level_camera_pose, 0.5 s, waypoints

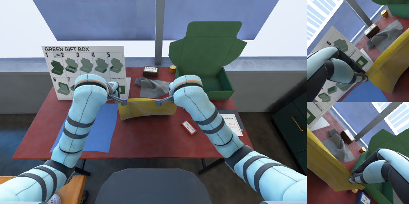R 76 445 335, 0 100 5, -1 -5 100, 0, tips 13 34 106, 14 46 106, 5 38 53. L -147 445 335, 1 100 4, 0 4 -100, 0, tips 13 -32 106, 16 -43 105, 5 -38 53. Base. Head 0 52. Camera 1464, 0 81 58, 100 0 0
R519611334500600505499495600000t500500500i500500500m500500500 L463611334501600504500504400000t500500500i500500500m500500500 B500500500 E500500

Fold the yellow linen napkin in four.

R519599330500600509499491600000t501518494i503484493 L463599329501600509501509400000t500483494i501514494
